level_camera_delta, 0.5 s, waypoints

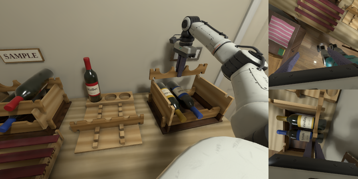R 260 305 608, 0 100 0, -23 0 97, 12. L -390 152 -110, 0 100 0, 73 0 68, 128. Base. Head -43 34. Camera 511, 0 56 83, 100 0 0

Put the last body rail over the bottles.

R506505501500500499488 L500500499 B500500500 E503500
